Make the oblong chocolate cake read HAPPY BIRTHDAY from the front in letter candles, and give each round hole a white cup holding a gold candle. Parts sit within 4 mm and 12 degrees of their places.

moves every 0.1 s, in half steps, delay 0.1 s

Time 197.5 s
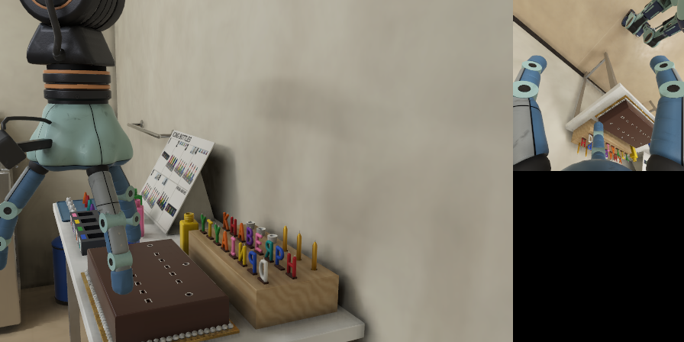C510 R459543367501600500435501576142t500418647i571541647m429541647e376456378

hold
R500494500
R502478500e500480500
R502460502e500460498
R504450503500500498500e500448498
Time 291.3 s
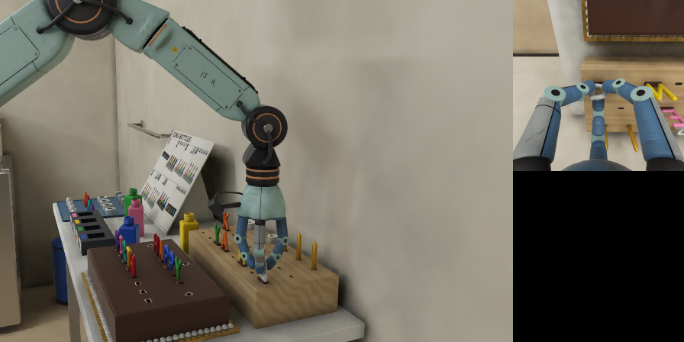C510 R504581465500600500507500600013t500486646i513507646m487507647e431471453

Rt500502500i498499500m502499500
Rt500503498i496498498m505497497
R500496500t500503498i495498497m506497496
R500488500t500504498i494497497m507496496
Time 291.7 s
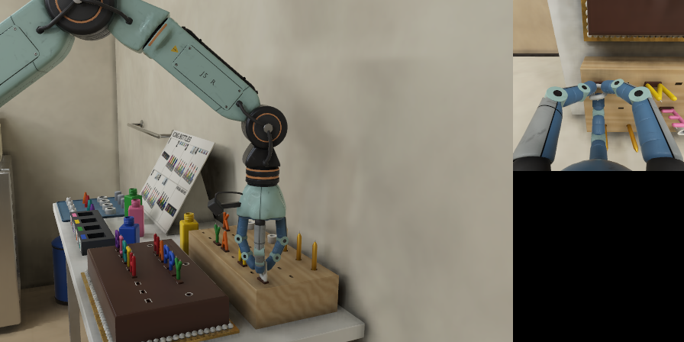C510 R504581465500600500507500600009t500488646i511506646m489506646e431471453

R500476500i495498498m506497498
R500466500i496499499m505497498
R500454500i497500499
R496448501500504502500m506496497
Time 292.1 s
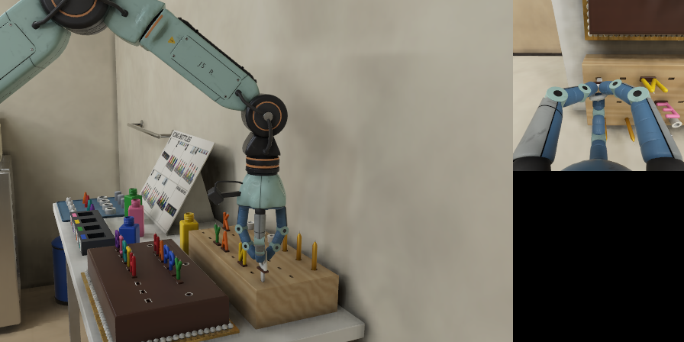C510 R504575465500600500507500600006t500490645i509504645m490506646e430469453

R480452501500524500500
R459464503500548500500
R439472502500576500500
R429480503500596500500
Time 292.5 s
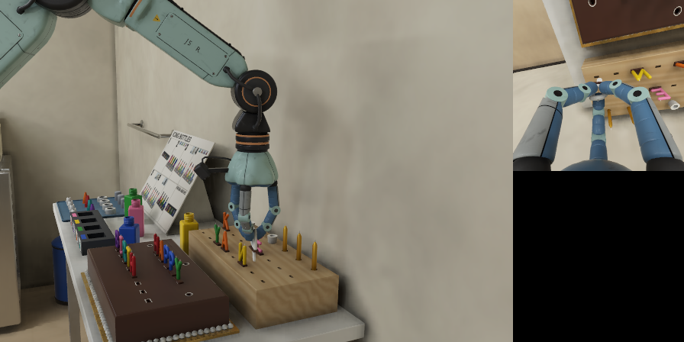C510 R497565465501600500533500595006t500490646i509504645m490506646e423462452

R425486502500604500500
R423490502500604502500
R423494502502604502500i497501499m505495497
R421496504502606500500
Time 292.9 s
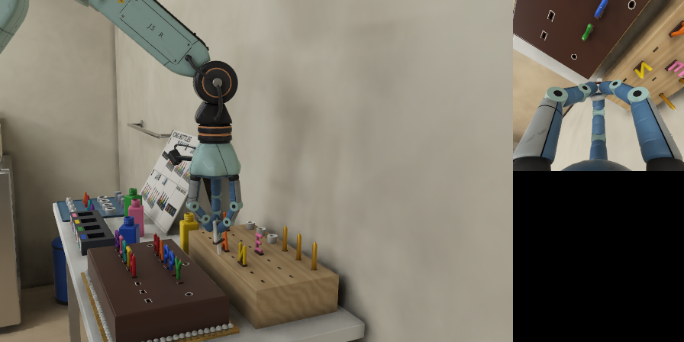C510 R481563465501600500590499544006t500490646i509504645m490506646e411453452

R423500504502606500500
R423504502502606502500i497499499m505498498
R425512502502604502500
R427518502502606500500
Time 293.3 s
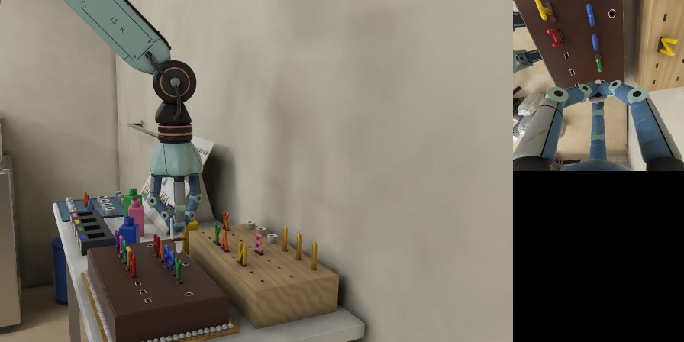C510 R464563466502600501594498466004t500491645i508504645m490505646e399446450

R435524501502606500500
R445528501502606502500
R462532501504604503500
R478534501504602501500
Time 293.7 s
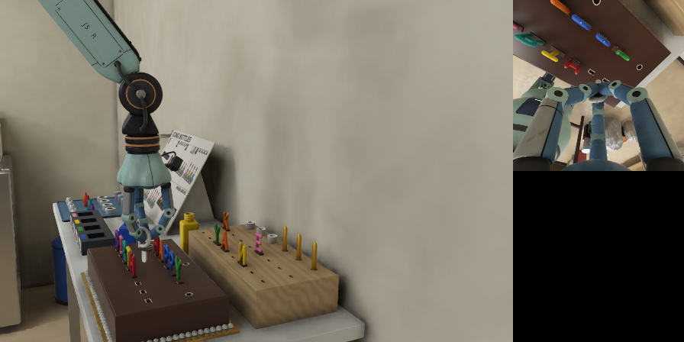C510 R451569466503600501542500409003t500491645i508504645m490505646e392443450

R488528500502576500500
R496518501500544500500
R500510500500520500500
R500504500
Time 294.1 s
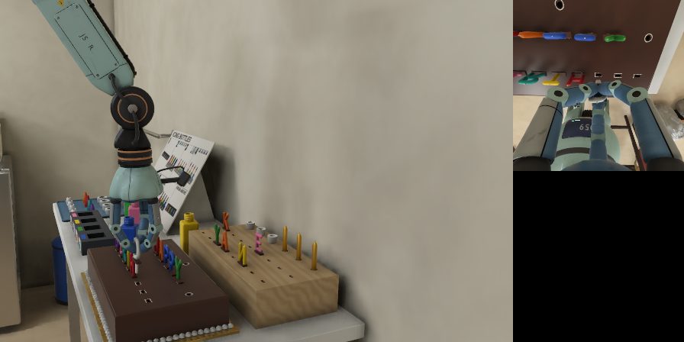C510 R448574467503600501494502400003t500491645i508504645m490505646e394444451

hold
hold
R500506500500504498500
R500514500499510494500
R500518500499510494500
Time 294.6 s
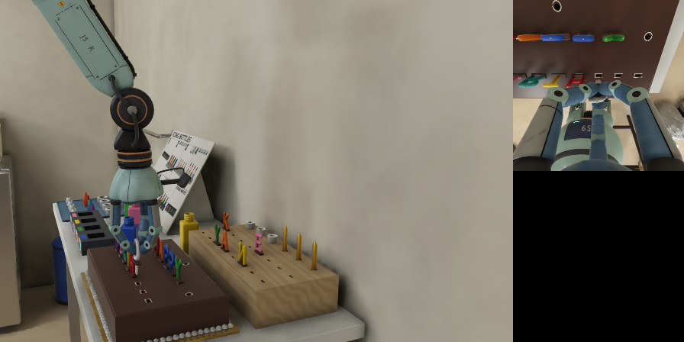C510 R448575467504600502492502400003t500491645i508504645m490505646e394444451

R502516502499508496500
R500514500
R496512497
R498510498
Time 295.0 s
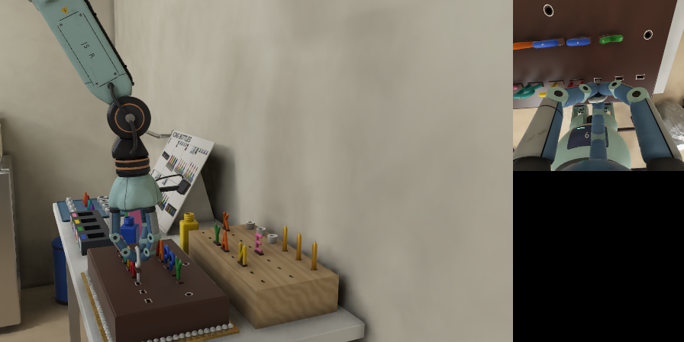C510 R449579467507600500486501401003t500491645i508504645m490505646e396445452

R500510500
hold
hold
hold
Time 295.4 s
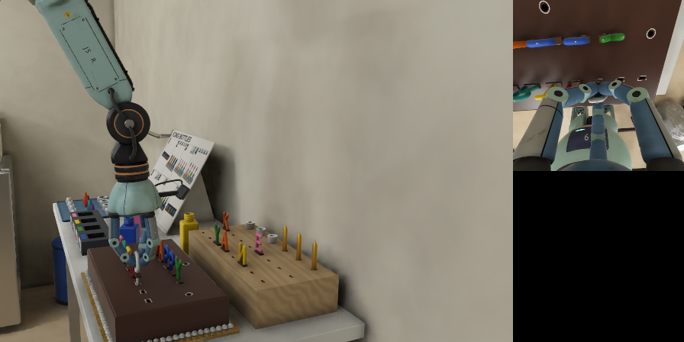C510 R448580467507600500486501401003t500491645i508504645m490505646e398446453

R500510500
R500520500
R500522500
R500516500
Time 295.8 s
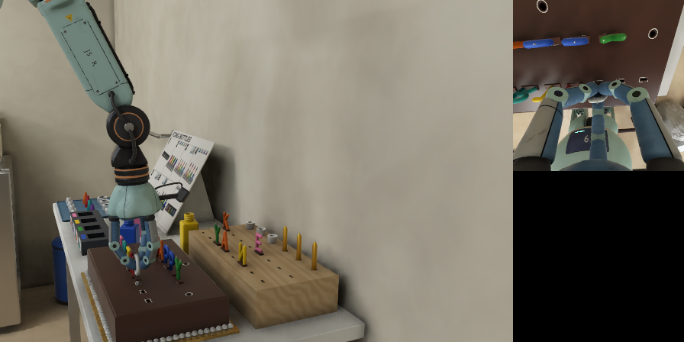C510 R448583467507600500486501401003t500491645i508504645m490505646e399447453

Rt500499500i501501499m502500498
Rt500493501i506504501m496503500
Rt500489502i510506502m492505501
Rt500489501i509506502m491506501
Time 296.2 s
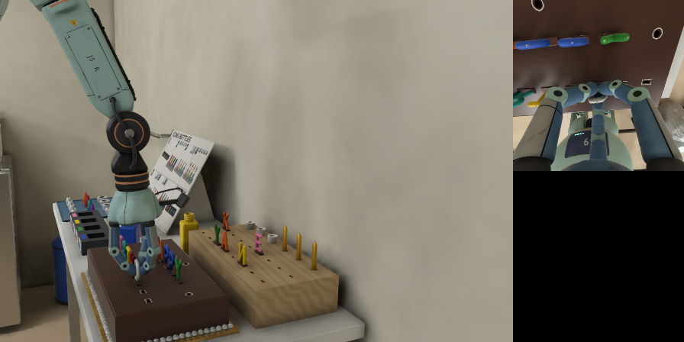C510 R448585467507600500486501401006t500489645i509505644m490505646e401448454

Rt500494501m492505501
Rm496502500
Rm499500500
R500498500
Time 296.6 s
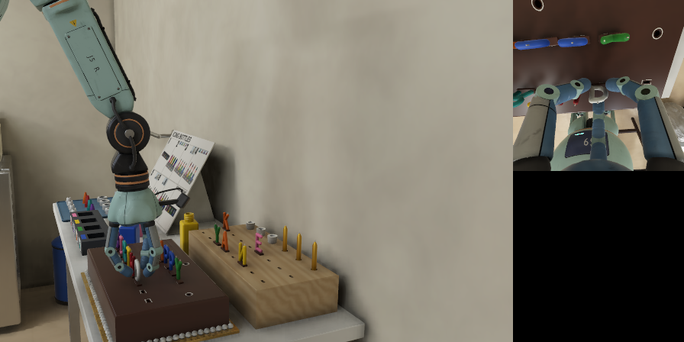C510 R448585467507600500486501401027t500479647i518510646m481511647e401448454

R500488500
R500472500
R500454500
R502442502500496500500
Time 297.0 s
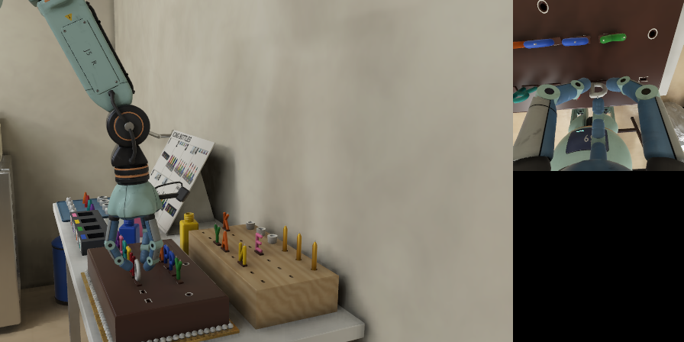C510 R448580467507600500486501401026t500479647i518510647m481510646e398446453

R514454516498476500500
R528472532498450502500
R540484546496422503500
R546490551494402501500
